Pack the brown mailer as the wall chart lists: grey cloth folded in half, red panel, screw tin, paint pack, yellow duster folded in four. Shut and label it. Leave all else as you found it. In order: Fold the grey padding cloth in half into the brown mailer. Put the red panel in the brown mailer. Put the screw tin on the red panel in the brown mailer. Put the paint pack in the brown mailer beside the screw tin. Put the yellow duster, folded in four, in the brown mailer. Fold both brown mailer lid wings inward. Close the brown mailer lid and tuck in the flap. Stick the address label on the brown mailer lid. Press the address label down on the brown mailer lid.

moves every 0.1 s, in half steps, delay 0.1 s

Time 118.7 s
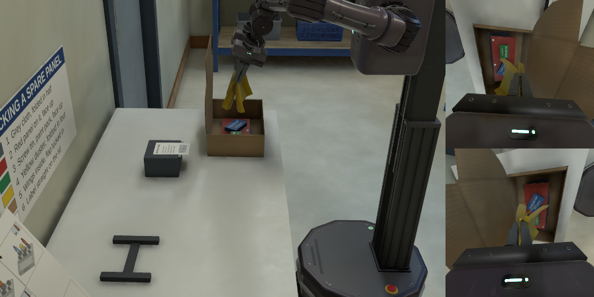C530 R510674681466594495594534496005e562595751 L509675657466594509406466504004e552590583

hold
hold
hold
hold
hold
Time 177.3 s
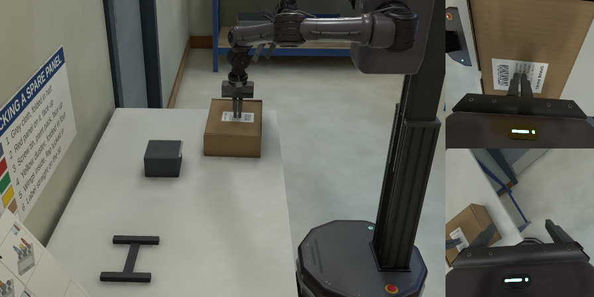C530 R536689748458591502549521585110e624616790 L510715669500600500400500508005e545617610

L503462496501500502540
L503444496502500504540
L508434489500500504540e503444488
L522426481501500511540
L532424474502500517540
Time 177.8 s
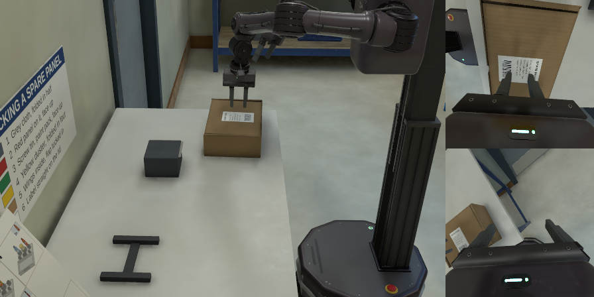C530 R535689748458591502549521585110e624616790 L511702668497600500400497509042e545609606

L533432473502500519540e513440454
L530446474501500515540e516442468
L521466483500500509532
L512482492500500504500
hold
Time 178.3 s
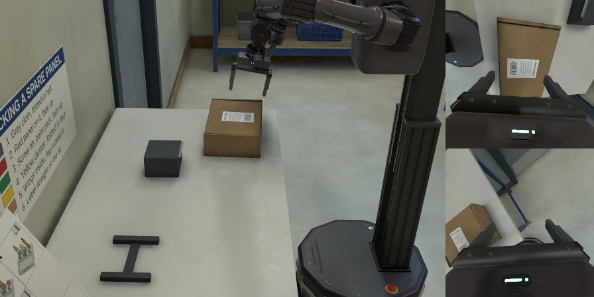C530 R536689748458591502549521585110e624616790 L518687662483599502402483508110e548594594

hold
hold
hold
hold
hold
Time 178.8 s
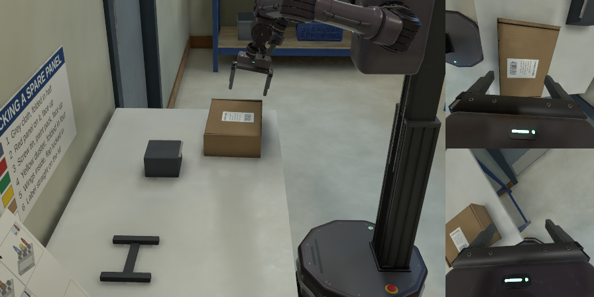C530 R536689748458591502549521585110e624616790 L518687662483598502402483508110e549594593

hold
hold
hold
hold
hold
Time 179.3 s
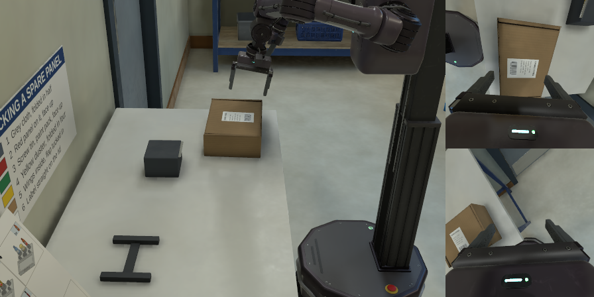C530 R536689748458591502549521585110e624616790 L518687662483599502402483508110e549594593

done
